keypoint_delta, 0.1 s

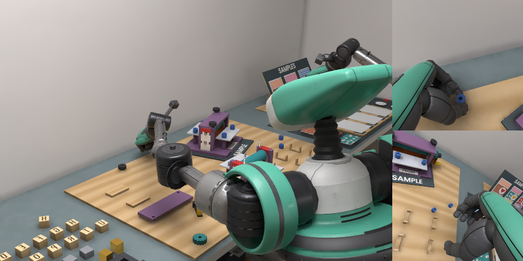R 413 515 1620, 0 100 -1, -55 1 84, 45, tips 15 17 124, 21 77 126, 4 77 126, -13 76 122, -27 79 109. L -123 718 1639, 30 87 40, 81 0 -59, 5, tips 15 -30 124, 16 -58 125, 6 -44 71, -10 -40 63, -21 -39 57. Base. Camera 1566, 1 37 93, 100 -2 0

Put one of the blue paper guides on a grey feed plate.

R500500500503500496498500504t500499500i500500500m500500500r500500500l500500500 L504477497498499501507499495t501486496i502514495m500500498r500500498l501499498 B500500500
